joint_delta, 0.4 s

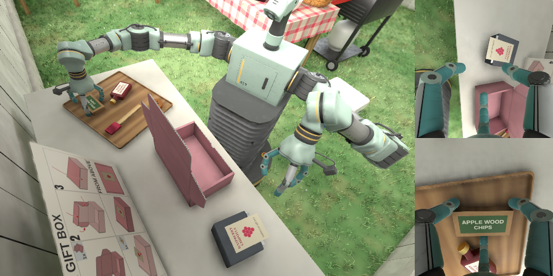R joints 97 52 -89 51 -131 114 -91, 581 -535 807, 7 -4 -100, -62 -78 -1, 99, tips 0 -58 147, 50 29 146, -50 29 146. L joints 107 49 -71 108 -144 135 18, 520 276 976, 44 6 -90, 88 20 44, 76, tips 0 46 146, 40 -23 146, -40 -23 146. Torso joints 149. Base. Camera 883 211 1534, -53 -26 -81, -56 82 10

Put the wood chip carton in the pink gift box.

R497500502501501496503488t500510500i492496500m508495500 L499500500500500500500501t500500500i501500500m500500500 B500500500
